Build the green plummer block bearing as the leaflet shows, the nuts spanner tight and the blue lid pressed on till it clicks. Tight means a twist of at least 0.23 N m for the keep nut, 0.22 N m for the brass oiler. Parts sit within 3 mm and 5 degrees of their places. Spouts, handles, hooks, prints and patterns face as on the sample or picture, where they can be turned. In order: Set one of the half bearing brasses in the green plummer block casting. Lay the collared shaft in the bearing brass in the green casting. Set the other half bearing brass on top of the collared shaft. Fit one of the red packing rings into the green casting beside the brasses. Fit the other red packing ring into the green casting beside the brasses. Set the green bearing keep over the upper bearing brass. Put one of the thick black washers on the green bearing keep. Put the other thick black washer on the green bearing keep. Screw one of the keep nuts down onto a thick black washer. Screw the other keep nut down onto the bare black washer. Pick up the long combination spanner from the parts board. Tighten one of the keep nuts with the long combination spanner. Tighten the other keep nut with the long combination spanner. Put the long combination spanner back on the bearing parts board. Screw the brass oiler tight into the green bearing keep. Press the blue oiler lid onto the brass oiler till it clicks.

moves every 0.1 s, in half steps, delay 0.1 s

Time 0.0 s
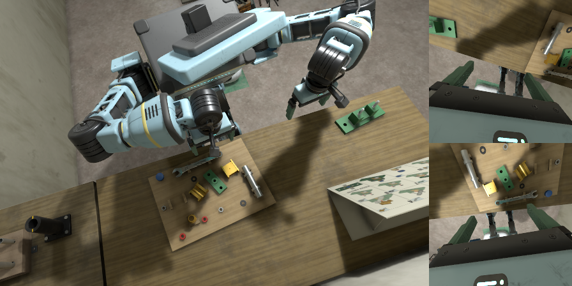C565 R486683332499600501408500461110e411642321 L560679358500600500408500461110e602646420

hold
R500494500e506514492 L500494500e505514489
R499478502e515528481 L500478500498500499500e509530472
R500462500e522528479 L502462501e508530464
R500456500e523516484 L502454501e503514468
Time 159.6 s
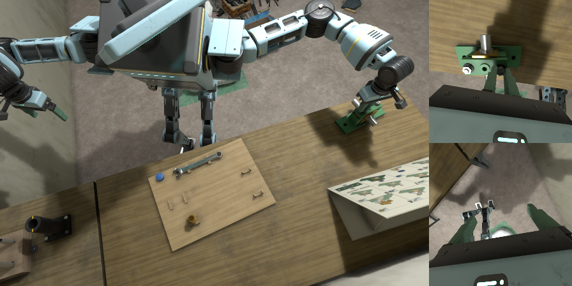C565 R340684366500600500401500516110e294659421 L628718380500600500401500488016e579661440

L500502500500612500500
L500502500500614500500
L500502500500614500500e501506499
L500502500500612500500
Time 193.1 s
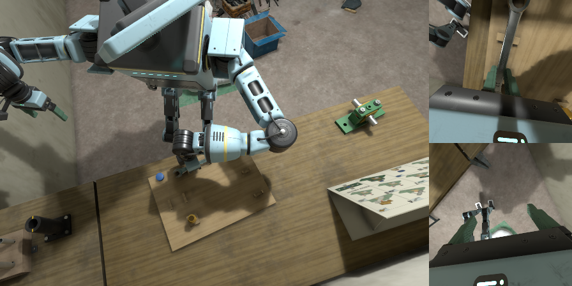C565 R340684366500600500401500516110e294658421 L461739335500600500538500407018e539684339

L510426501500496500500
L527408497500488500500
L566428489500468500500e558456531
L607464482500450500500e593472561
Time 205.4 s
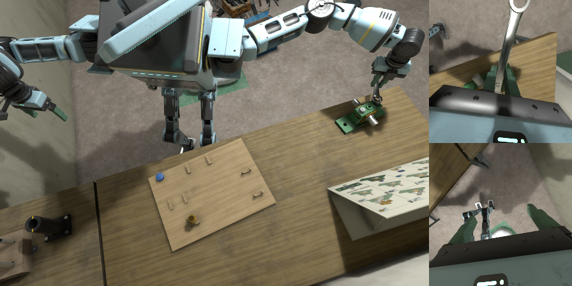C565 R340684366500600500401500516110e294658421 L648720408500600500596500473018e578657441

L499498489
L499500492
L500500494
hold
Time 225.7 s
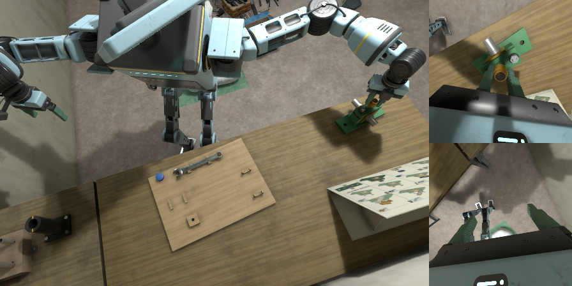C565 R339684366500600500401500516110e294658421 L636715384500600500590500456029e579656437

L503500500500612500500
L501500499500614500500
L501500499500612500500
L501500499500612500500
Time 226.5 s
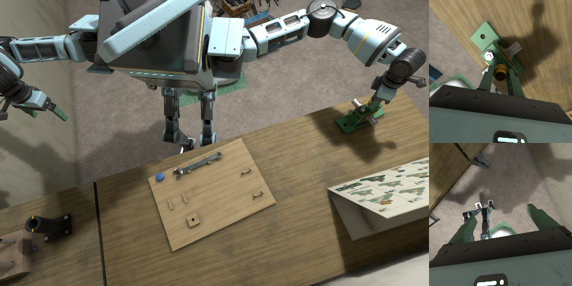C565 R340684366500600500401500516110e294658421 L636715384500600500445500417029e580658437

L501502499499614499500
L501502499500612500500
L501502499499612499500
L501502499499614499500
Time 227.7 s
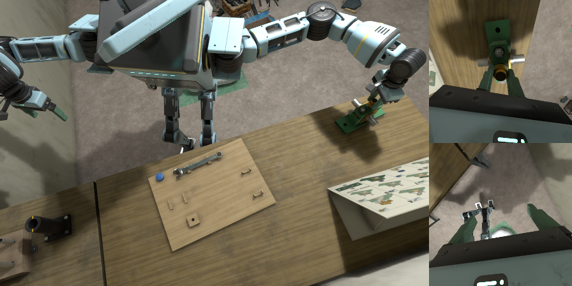C565 R340684366500600500401500516110e294658421 L636715384500600500499500600029e580661437

L501502501499566499500
hold
hold
hold
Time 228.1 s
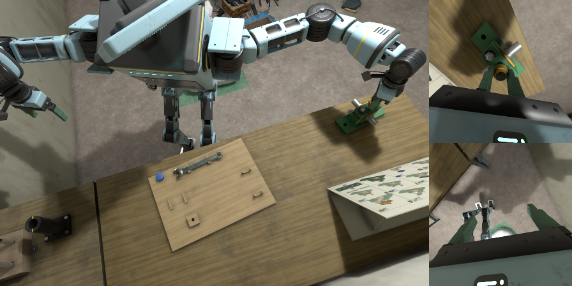C565 R339684366500600500401500516110e294658421 L636715383500600500548500588029e580663437

L501502501500500500510
L501502501500500500508
hold
hold
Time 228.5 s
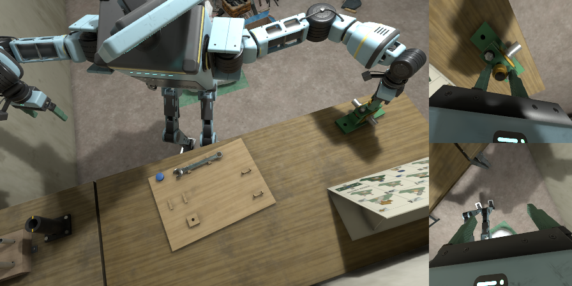C565 R340684366500600500401500516110e294658421 L636715384500600501548499588037e580663437

L499500499499474499500
L499500499499428499500
L500500500499396501500
L500500500499386501500
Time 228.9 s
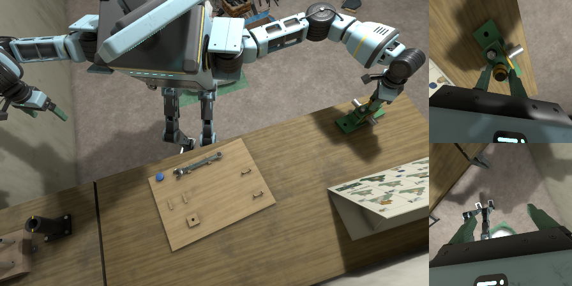C565 R340684366500600500401500516110e294658421 L636715384500600500524500597037e580663438

L501500499500384500500
L500498500501384501500e500498497
L500498500501384501500
L500500500500386500500
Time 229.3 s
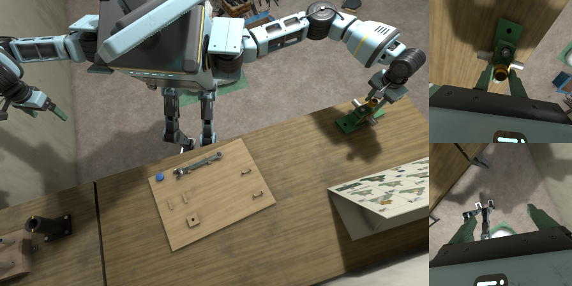C565 R340684366500600500401500516110e294658421 L636715384500600500441500581037e580661437

L500500500500386500500
L500500500500384500500e500500500
L500500500500384500500
L500500500499384501500
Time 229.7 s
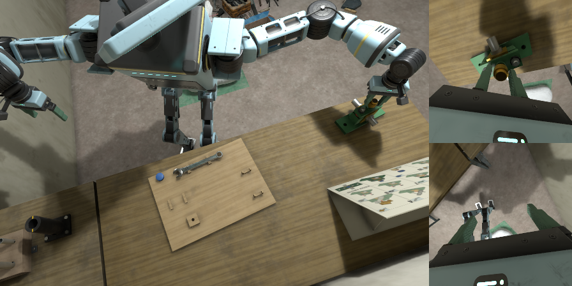C565 R340684366500600500401500516110e294658421 L636715384500600500400500507037e580661437

L500500500499384501500
L500500500500384500500
L500500500500384500500e500496500
L500500500500384500500
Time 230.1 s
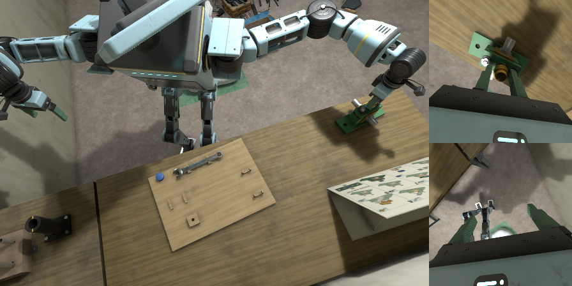C565 R340684366500600500401500516110e294658421 L636715384500600500430500429037e579659437

L500500500500384500500
L500500500500384500500e500498500
L500500500499384501500
L500500500499386501500
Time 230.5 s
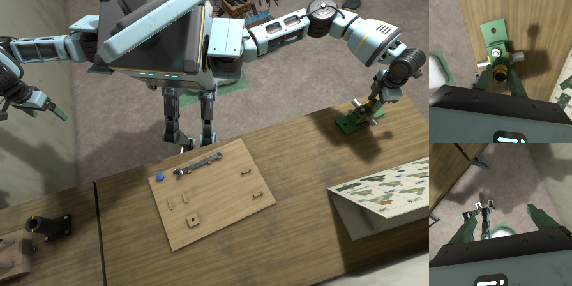C565 R340684366500600500401500516110e294658421 L636715384500600500510500401037e579658437

L500500500500384500500
L500500500500384500500
L500500500500384500500e500496500
L500500500500384500500
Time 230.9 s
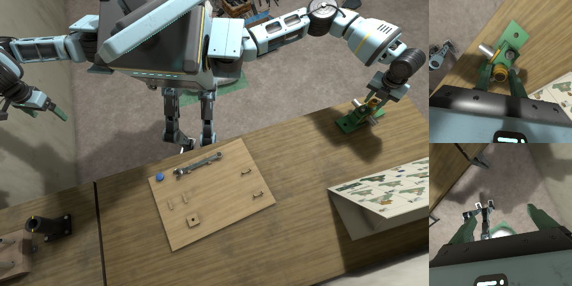C565 R340684366500600500401500516110e294658421 L636715384500600500583500444037e579656437

L499500499499412501500
L500500500500458500500
hold
hold
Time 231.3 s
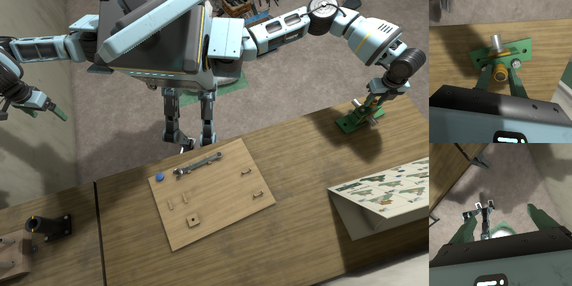C565 R340684366500600500401500516110e294658421 L636715384500600500600500502037e579655437

hold
L500500500499500501486
hold
hold
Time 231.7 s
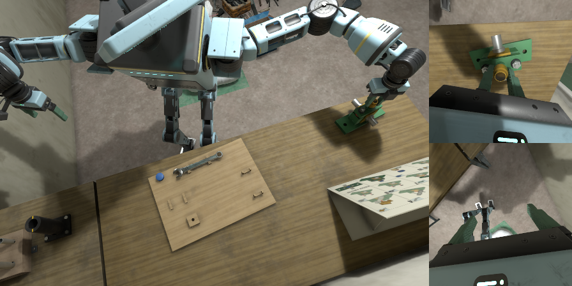C565 R339684366500600500401500516110e294658421 L636715384500600500600500503029e579655437

hold
L500500500500526500492
L500500500501572499500
L501500501500604500500
L501500501500614500500
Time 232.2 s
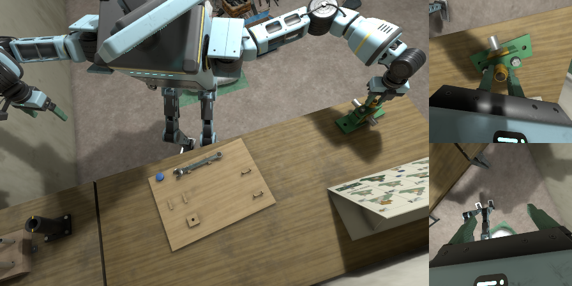C565 R340684366500600500401500516110e294658421 L636715384500600500597500478029e579656437

L503500500499614499500e500514503
L503500500499614499500
L503500500499616499500
L503500500499616499500
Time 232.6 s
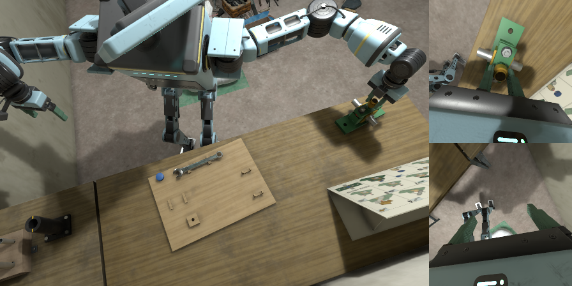C565 R339684366500600500401500516110e294658421 L636715384499600500547501412029e579658437

L503500500499616499500
L503500500499616499500
L503500500499616499500
L503500500499614499500e500510503
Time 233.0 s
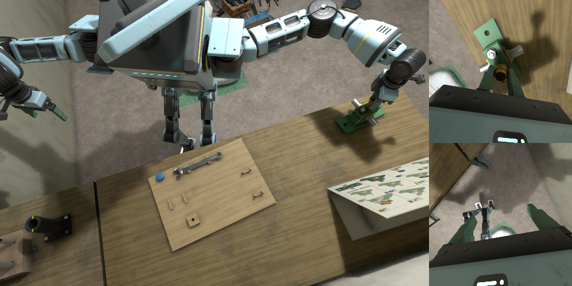C565 R339684366500600500401500516110e294658421 L636715384499600501462500408029e580659437

L503502500499616499500
L503502500497616500500
L503502500497616500500
L503502500499616499500
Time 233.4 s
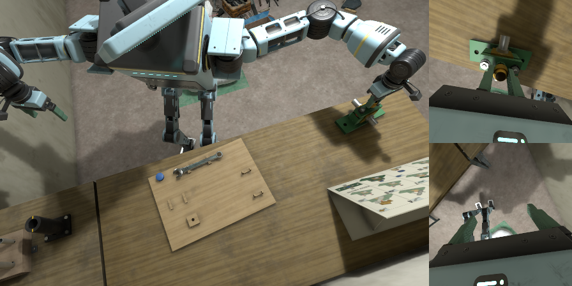C565 R339684366500600500401500516110e294658421 L636715384500600501405500470029e580660437

L503502500499616499500e500510503
L503502500500614500500
L501502499500616500500
L500502500499616499500
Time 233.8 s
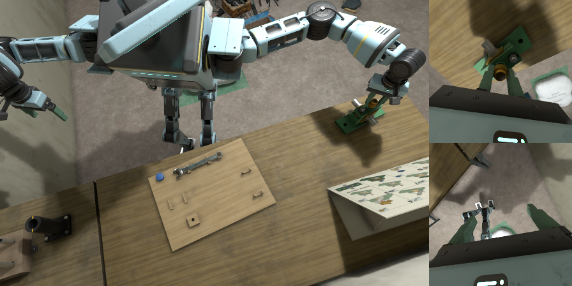C565 R339684366500600500401500516110e294658421 L636715384500600500415500553029e580661437

L501502501499616499500
L501502501500616500500e500508500
L501502501500618500500
L500502500500618500500
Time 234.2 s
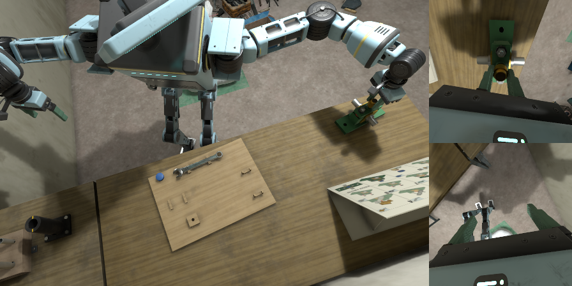C565 R339685366500600500401500516110e294659421 L636715384500600500486500599029e580662437

L501502501500590500500
L501502501500544500500
hold
hold
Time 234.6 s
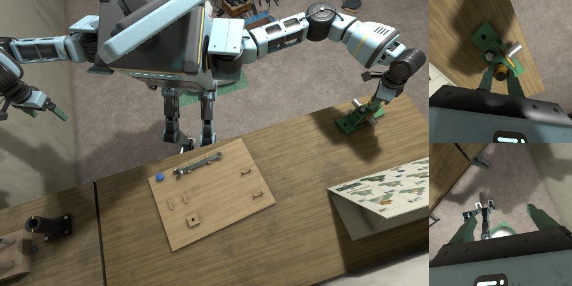C565 R339684366500600500401500516110e294659421 L636715384500600500547500588029e580662437

L501502501500500500510
L501502501500500500508
hold
hold
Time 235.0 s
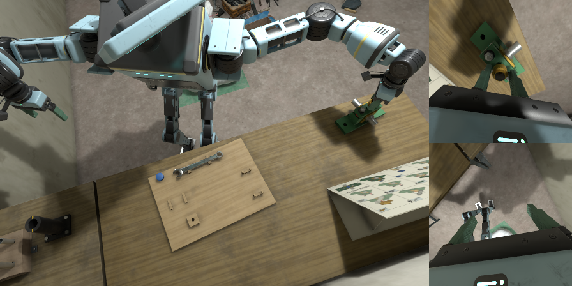C565 R340684366500600500401500516110e294659421 L636716384500600500548500588039e580662437

L499498499500492500500
L499500499500450500500
L500500500500408500500e501506501
L500500500500388500500
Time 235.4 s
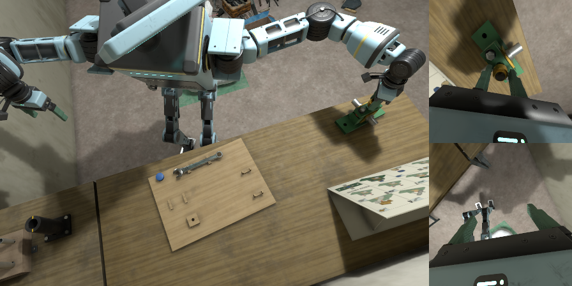C565 R340684366500600500401500516110e294659421 L636716384500600500534500594037e580662437

L501500499500386500500
L500500500500384500500
L499500499499384501500
L500500500499386501500
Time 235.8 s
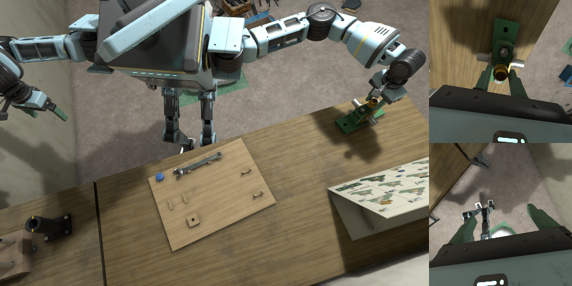C565 R340685366500600500401500516110e294658421 L636716384500600500451500587037e580662438

L500500500500384500500
L500500500500384500500e500500500
L500500500500386500500
L500498500500386500500
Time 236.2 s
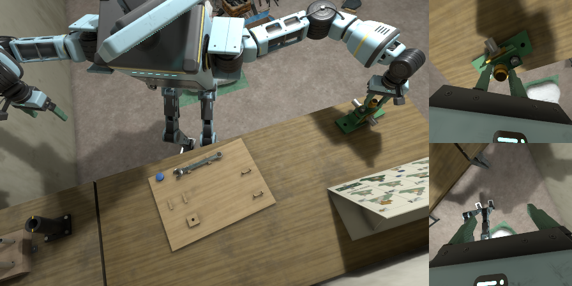C565 R340684366500600500401500516110e294658421 L636716384500600500402500518037e580661438

L500498500500384500500
L500500500499384501500
L500500500499384501500e501502499
L500500500501386501500
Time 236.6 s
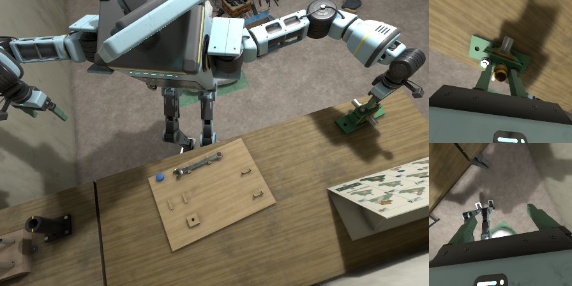C565 R340684366500600500401500516110e294658421 L636715384500600500423500436037e580659438

L500500500501384501500
L500500500500384500500
L500500500499384499500
L500500500500384500500e499498501
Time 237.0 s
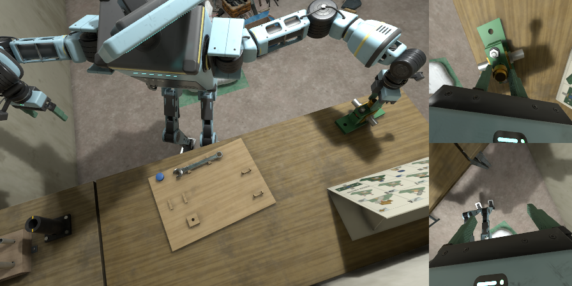C565 R340684366500600500401500516110e294658421 L636715384500600500499500400037e580658437

L500500500499386501500
L500500500499386501500
L500500500500384500500
L500500500500382500500
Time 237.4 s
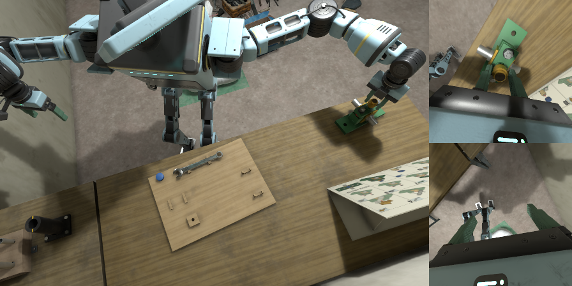C565 R340684366500600500401500516110e294658421 L636716384500600500575500434037e579657437

L500500500500392500500e500498500
L500500500500432500500
hold
hold
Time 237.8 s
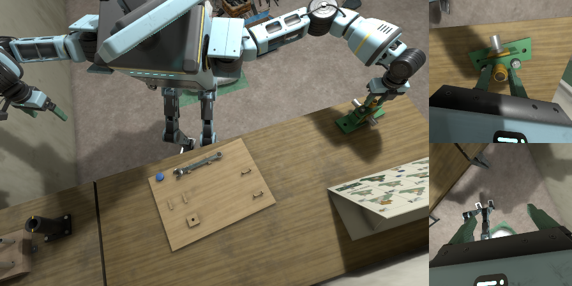C565 R340684366500600500401500516110e294658421 L636715384500600500600500502037e579656437

hold
L500500500500500500486
hold
hold
hold
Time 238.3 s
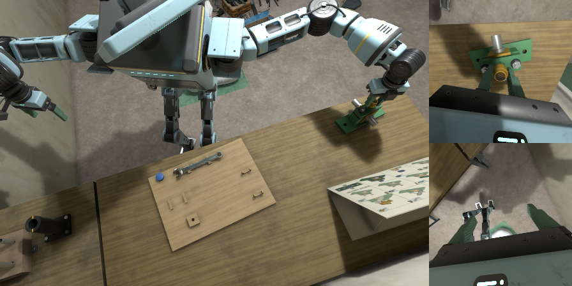C565 R339684366500600500401500516110e294658421 L636716384500600500600500503029e579656437

L501500501500526500500
L501500501500572500492
L501500501500606500500
L501500501500614500500
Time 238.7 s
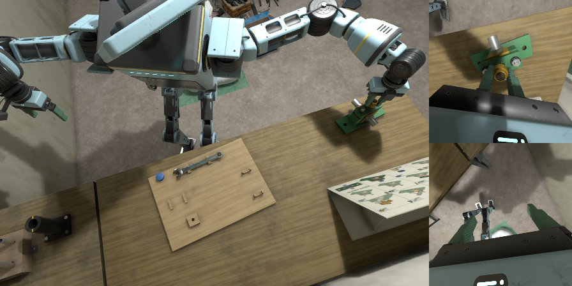C565 R339684366500600500401500516110e294658421 L636716383500600500598500478029e579656437

L501500501500618500500
L501500501499616499500
L503500500499616499500
L503500500500616500500e500512500
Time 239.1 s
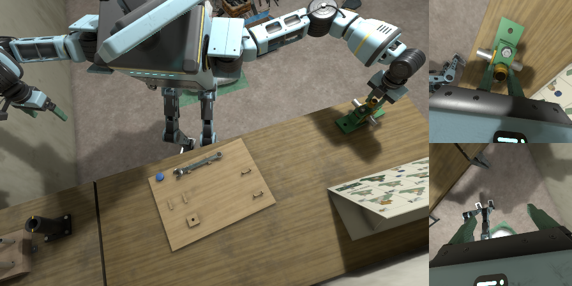C565 R339684366500600500401500516110e294658421 L636716384500600500546500411029e579657437

L503500500499616499500
L503500500499618499500
L503500500499616499500
L503502500499616499500
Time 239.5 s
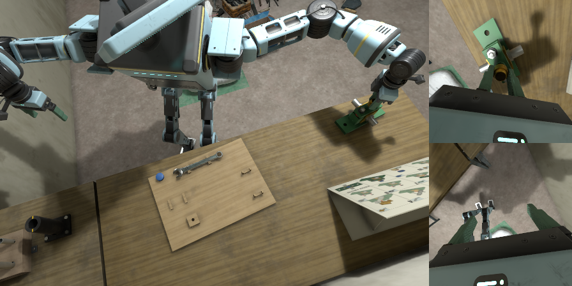C565 R339684366500600500401500516110e294658421 L636716384499600500462500407029e580659437

L503502500499616499500e500512503
L503502500499618499500
L503502500499616499500
L501502499499616499500
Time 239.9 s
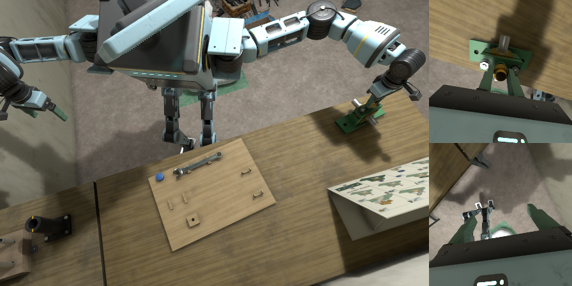C565 R339684366500600500401500516110e294658421 L636716384500600501405500469029e580661437

L501502499499618499500
L501502499499616499500
L501502499499616499500e501510501
L501502499499614501500
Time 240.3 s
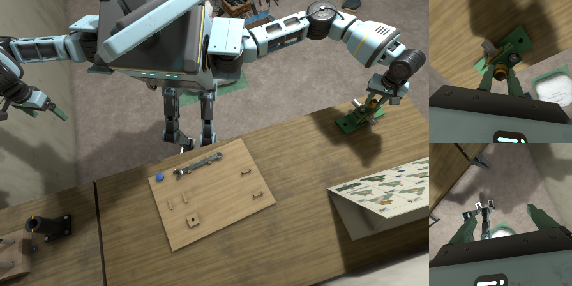C565 R340684366500600500401500516110e294658421 L636716384500600501416500554029e580661437

L500502500499616501500
L500502500499616499500
L500502500500616500500
L500502500500616500500e500506500
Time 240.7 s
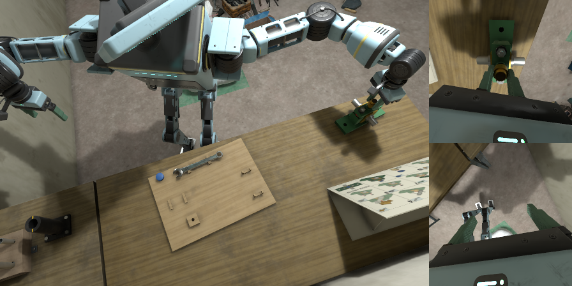C565 R340684366500600500401500516110e294658421 L636716384500600500486500599029e580662437

L500502500499592499500
L500502500500546500500
hold
hold
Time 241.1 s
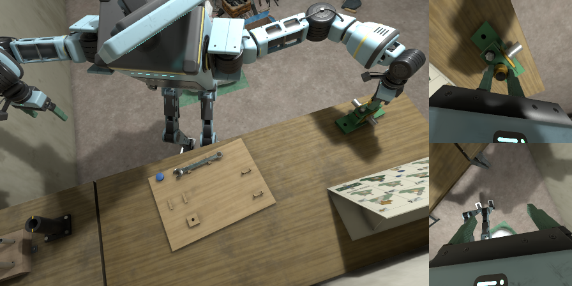C565 R340684366500600500401500516110e294658421 L636716383500600500547500588029e580662437

L501502501500498500510
L501502501500498500508
hold
hold
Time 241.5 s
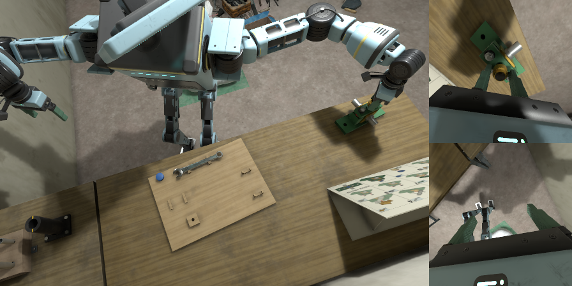C565 R340684366500600500401500516110e294658421 L636716384500600500547500588038e580663437

L499498499499492501500
L499500499499452501500
L500500500500408500500
L501500501500390500500e500502503
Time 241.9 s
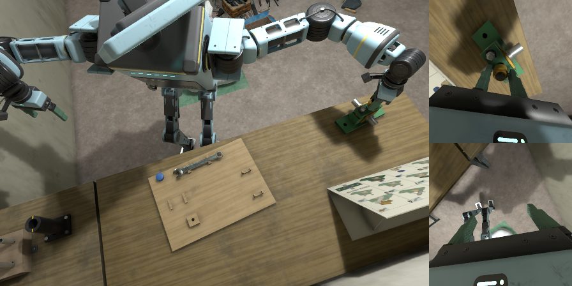C565 R340684366500600500401500516110e294658421 L636716383499600500533500594037e580662437

L500500500500384500500
L500500500500384500500
L499500499501384501500
L500498500500386500500
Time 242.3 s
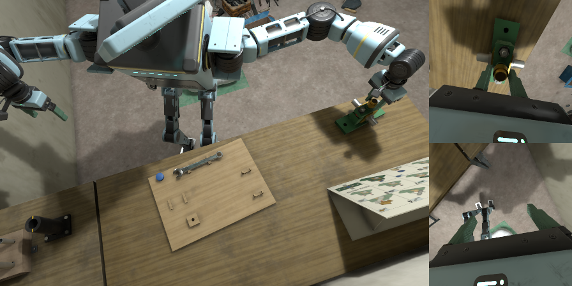C565 R340684366500600500401500516110e294658421 L636716384500600500451500587037e580662438

L500500500500384500500e500500500
L500500500499384501500
L500500500499386501500
L500500500500386500500
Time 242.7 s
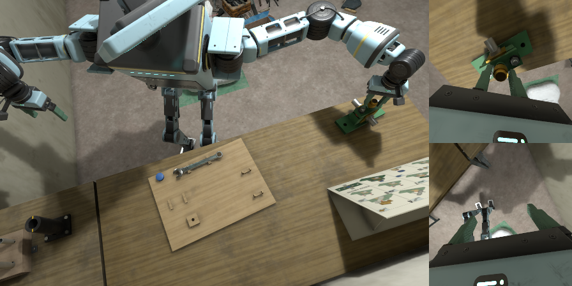C565 R340684366500600500401500516110e294658421 L636716384500600500402500518037e580661438

L500500500501386501500e500498497
L500500500501384501500
L500500500500384500500
L500500500500384500500
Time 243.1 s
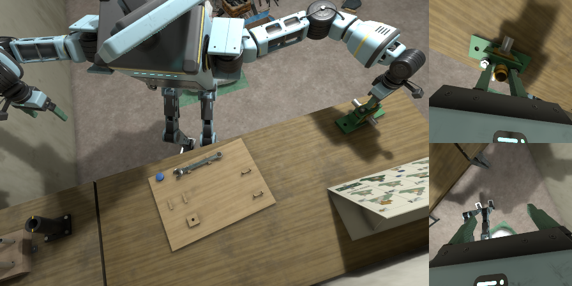C565 R340684366500600500401500516110e294658421 L636716384500600500423500436037e580660437

L500500500499384501500e500498500
L500500500499384501500
L500500500500384500500
L500500500500386500500
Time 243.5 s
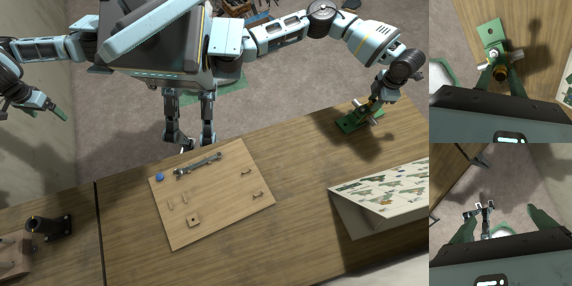C565 R340684366500600500401500516110e294658421 L636716384500600500499500400037e580659437

L500500500500384500500e500498500
L500500500500384500500
L500500500500384500500
L500500500500384500500
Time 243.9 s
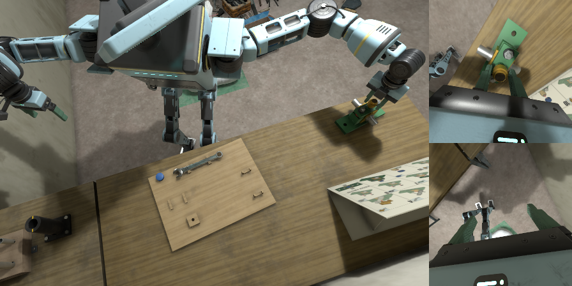C565 R340684366500600500401500516110e294658421 L636716384500600500576500435037e579658437

L500500500500392500500
L500498500499434501500
L500498500499476501500
L500500500500496500500
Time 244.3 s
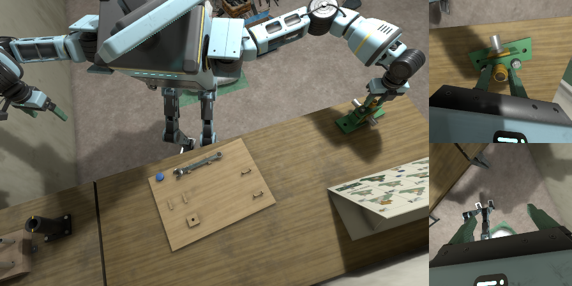C565 R340684366500600500401500516110e294658421 L636716384500600500600500501037e579655437

hold
hold
L500500500500500500486
hold
